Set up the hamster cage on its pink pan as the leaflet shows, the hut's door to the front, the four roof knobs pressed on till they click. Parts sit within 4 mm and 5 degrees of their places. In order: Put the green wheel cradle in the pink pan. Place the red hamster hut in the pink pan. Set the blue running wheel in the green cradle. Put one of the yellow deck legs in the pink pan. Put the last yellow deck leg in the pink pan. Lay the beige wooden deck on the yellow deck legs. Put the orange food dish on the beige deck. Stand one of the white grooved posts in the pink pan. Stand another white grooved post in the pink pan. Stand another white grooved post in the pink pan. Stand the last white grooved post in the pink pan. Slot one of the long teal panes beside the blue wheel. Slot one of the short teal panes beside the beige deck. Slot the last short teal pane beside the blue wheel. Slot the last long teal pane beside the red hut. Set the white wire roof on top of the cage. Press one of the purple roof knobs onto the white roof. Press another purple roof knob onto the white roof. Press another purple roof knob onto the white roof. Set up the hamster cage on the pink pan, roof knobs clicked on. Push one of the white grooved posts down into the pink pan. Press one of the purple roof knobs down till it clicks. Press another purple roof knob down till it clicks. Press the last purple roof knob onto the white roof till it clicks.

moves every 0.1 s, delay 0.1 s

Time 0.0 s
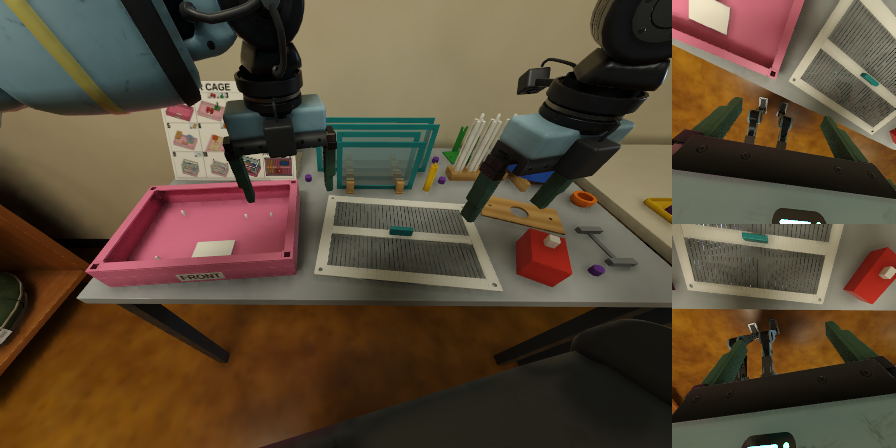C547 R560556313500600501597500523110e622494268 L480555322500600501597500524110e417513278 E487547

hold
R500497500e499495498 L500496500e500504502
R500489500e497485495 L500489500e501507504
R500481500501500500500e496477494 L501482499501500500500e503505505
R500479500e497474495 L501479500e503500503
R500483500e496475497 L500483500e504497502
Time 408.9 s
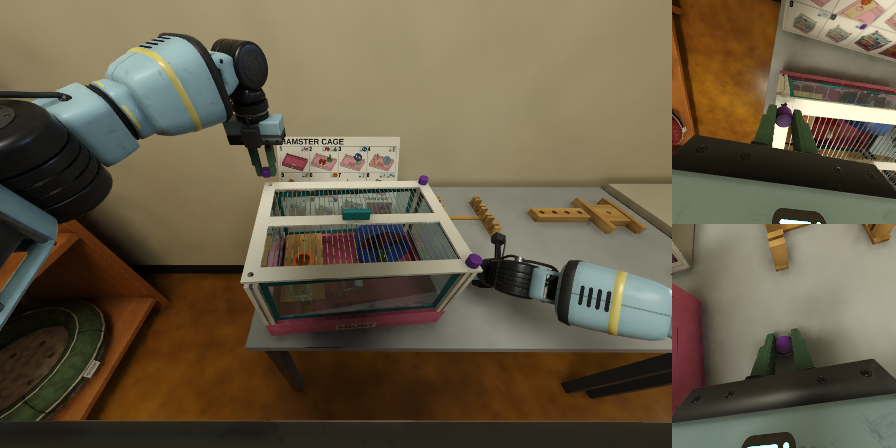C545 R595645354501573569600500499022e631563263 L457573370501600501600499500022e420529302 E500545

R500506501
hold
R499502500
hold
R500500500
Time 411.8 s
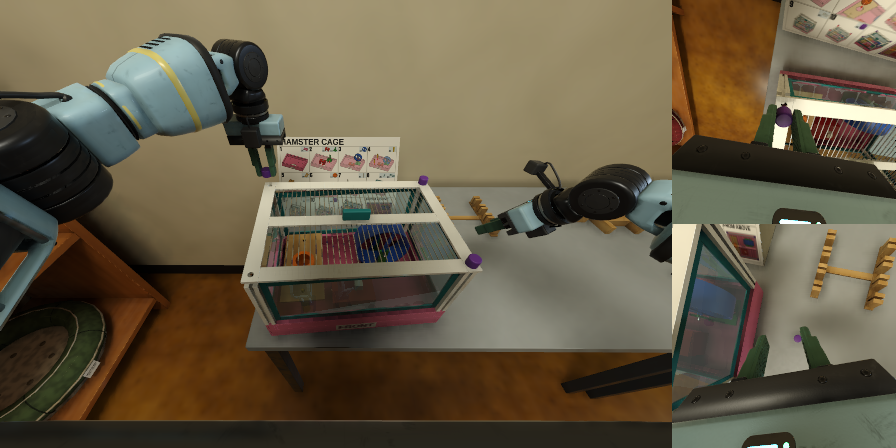C545 R590593349475586544586499550045e637539256 L457573370501600501600499500022e420529302 E500545

R475463496493482496500
R471468496494482495500
R466473496495483495500
R461477496495483495500e480483528
R456482496495483494500e475481531
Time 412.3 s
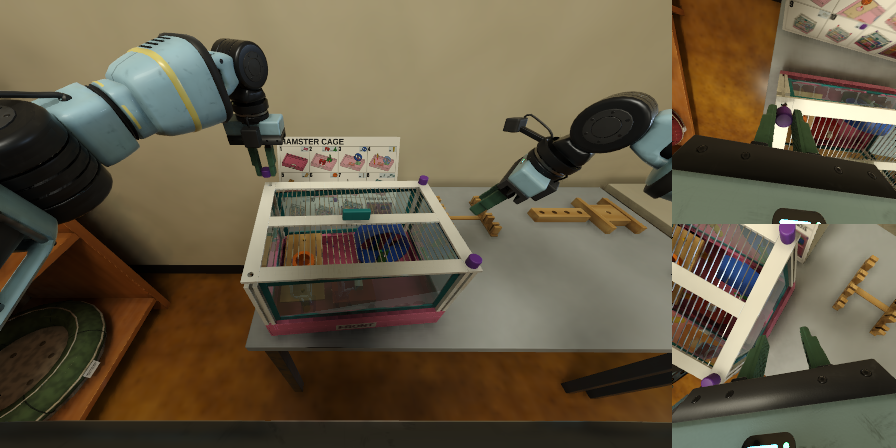C545 R572576346472592525565499576045e630531268 L457573370501600501600499500022e420529302 E500545

R452485496495483494500e472482531
R448488495496483494500e468484532
R447490495497483493500e465486531
R447490495497483493500e461487530
R447489496497482494500e457487529
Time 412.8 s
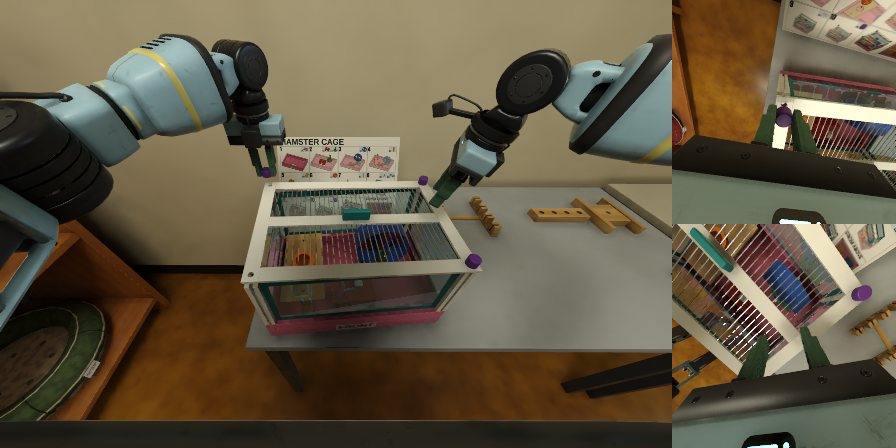C545 R544570344478597510537499593045e611522285 L457573370501600501600499501022e420529302 E500545

R447490496498483493500e454487526
R447490496499483493500e451487523
R448490496499483493500e448488520
R451492497499483493500e449492516
R462501498500485494500e459498512
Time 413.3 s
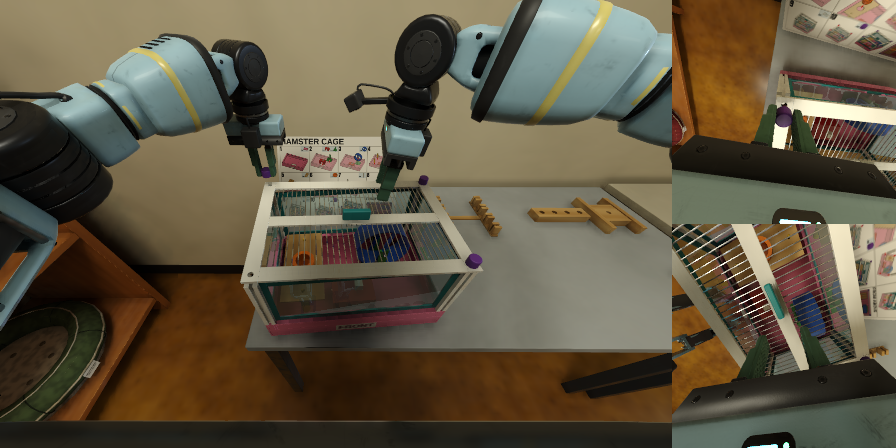C545 R516564342490599501504499600045e584516297 L457573370501600501600499500022e420529302 E500545

R476512499500488495500e472503508
R489515500500493498500
R497515500500497499500
R500507500
hold
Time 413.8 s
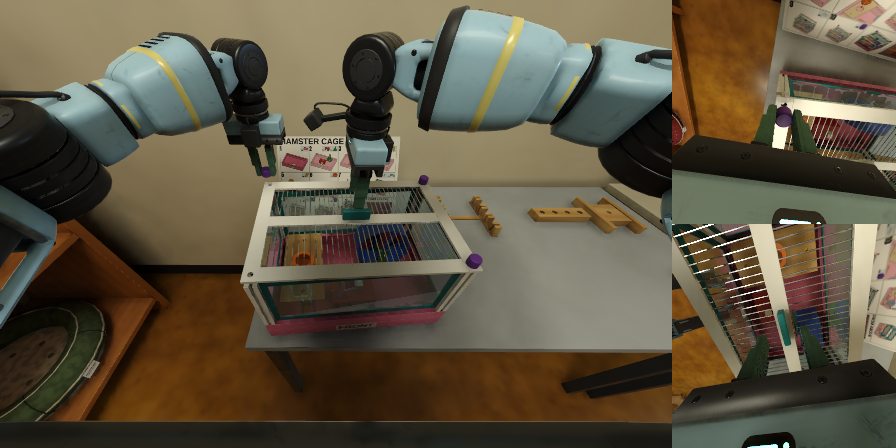C545 R509570342495600500492500600045e576518300 L457573370501600501600499500022e420529302 E500545

hold
hold
R501508501
R502516501
R501523501500501499500
R500525501
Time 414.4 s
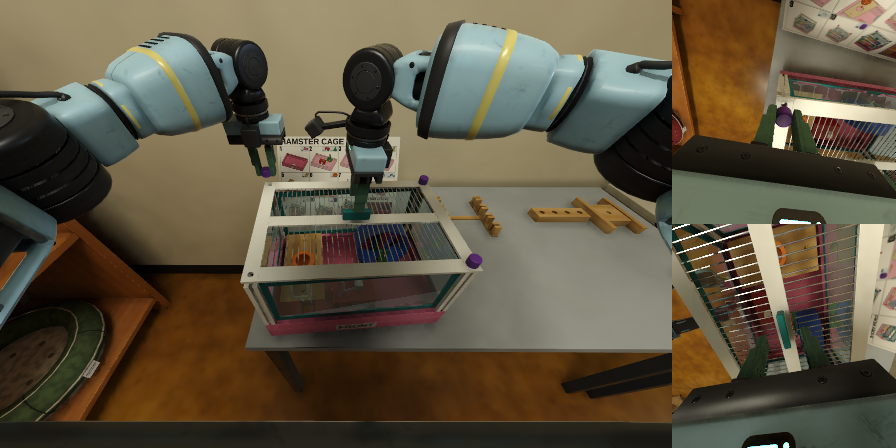C545 R509575342495600500492499600045e577521301 L457573370501600501600499500022e420529302 E500545

R499521501
R500513501
R500506500
hold
hold
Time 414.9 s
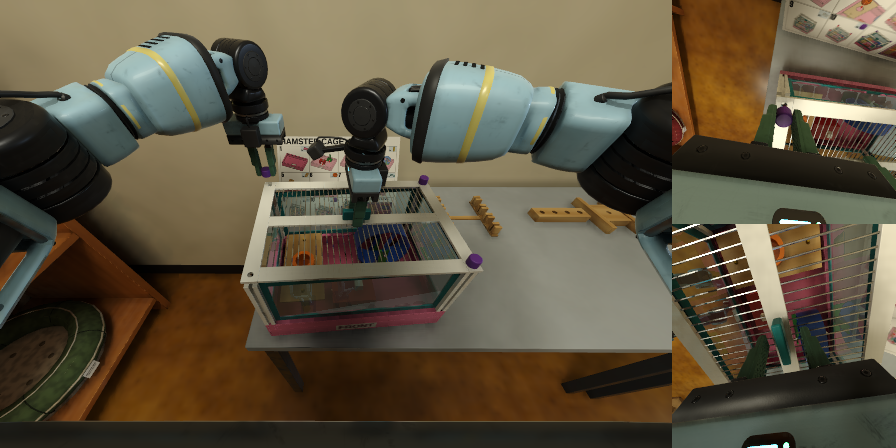C545 R509583342496600500493499600045e577524301 L457573370501600501600499500022e420529302 E500545

R500500500500500500460
R500500500500500500460
R500500500500500500461
hold
hold
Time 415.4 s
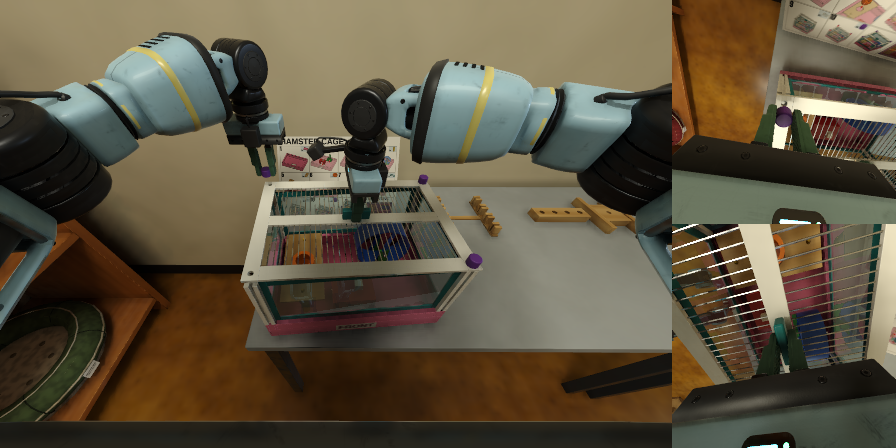C545 R509583342496600500493499600012e577524301 L457573370501600501600499500022e420529302 E500545

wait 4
R499499501
R499498501500500501500e499495499
R498498501e499496499
R498499501
R498500501
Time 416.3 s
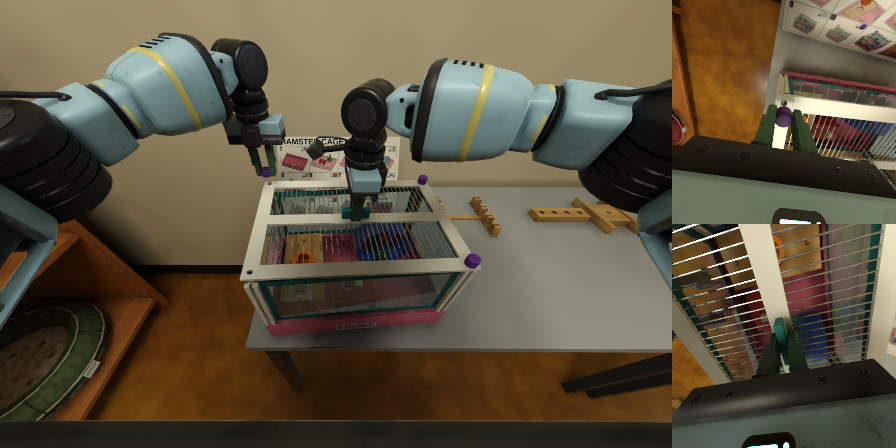C545 R509583343495600500493499600012e576524302 L457573371501600501600499501022e420529302 E500545

R498499501500499500500
R499500500
R500501500500500499500
hold
R500502501
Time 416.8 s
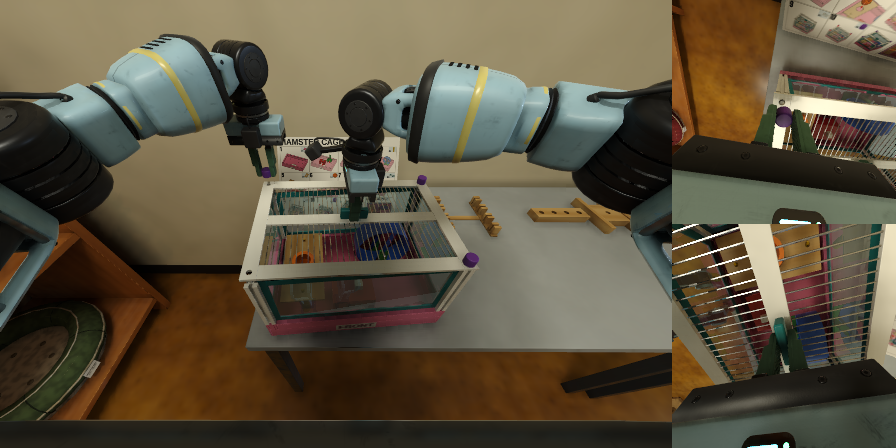C545 R508583343496600500493500600012e575524302 L457573371501600501600499500022e420529302 E500545

R500503501501500499500
R500504501501500498500
hold
R500500500500500500500
R500500500501500499500
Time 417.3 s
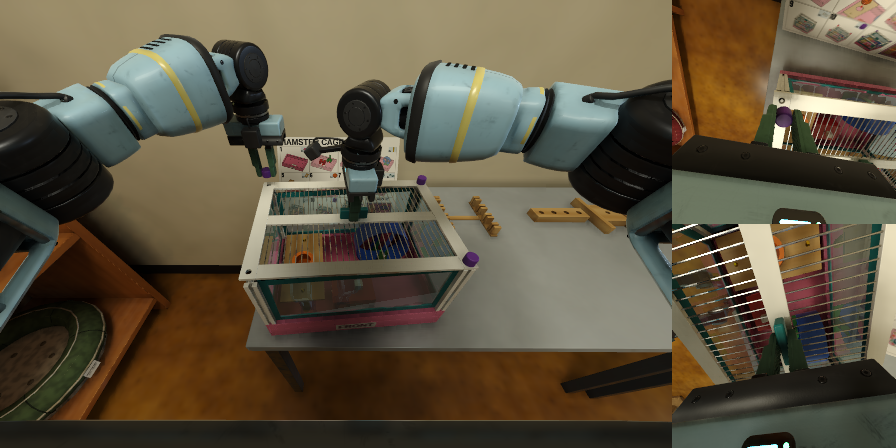C545 R508583343496600500493500600012e575524302 L457574371501600501600499500022e420529302 E500545

hold
hold
hold
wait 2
R501500500501500498500
hold
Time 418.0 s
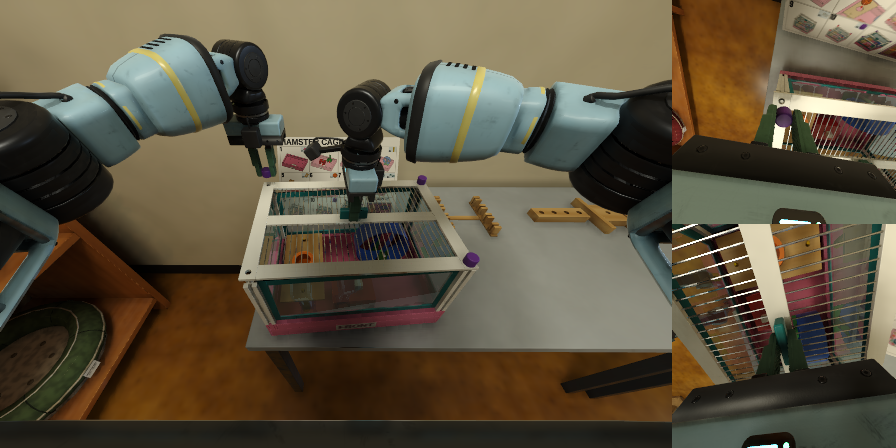C545 R508583343496600499493500600012e575524302 L457573371501600501600499500022e420529302 E500545

R500499500
R500500499
hold
R500501500
R500502501501499497500
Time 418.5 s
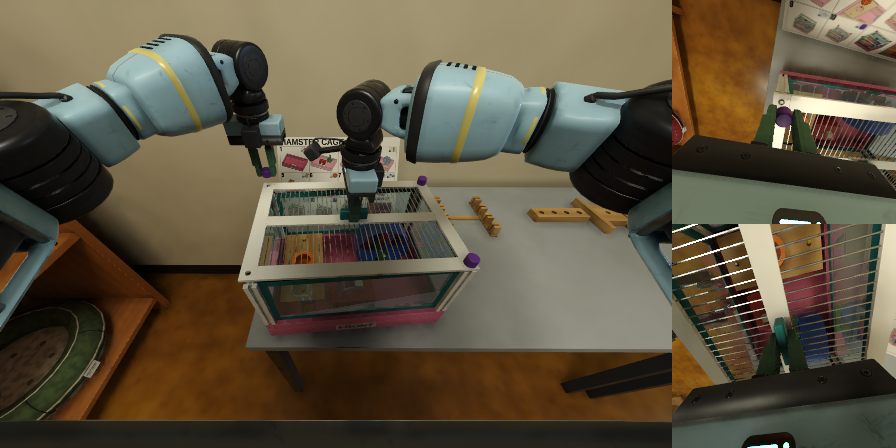C545 R508583343496600499493500600012e575524302 L457573371501600501600499500022e420529302 E500545

hold
R500504500502500497500
R500505500502500497500
R500500500500500500500
hold
